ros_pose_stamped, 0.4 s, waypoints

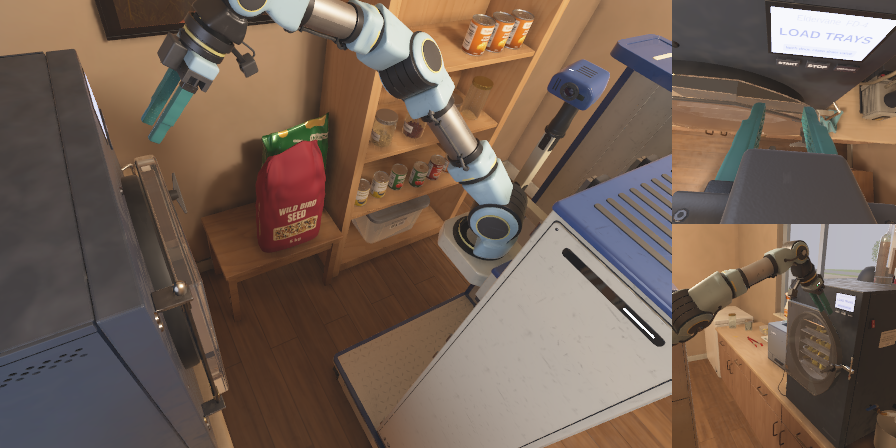R 832 -352 1422, 62 0 -79, 0 -100 0, 36. Camera 869 203 1823, -39 -52 -76, -87 47 12
pose: {position: {x: 0.8316, y: -0.3520, z: 1.4218}, orientation: {x: -0.945, y: -0.002, z: -0.327, w: 0.001}}
gripper: {position: 0.0365}

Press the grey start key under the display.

pose: {position: {x: 0.8621, y: -0.3521, z: 1.4141}, orientation: {x: -0.945, y: -0.001, z: -0.328, w: 0.001}}
gripper: {position: 0.0000}
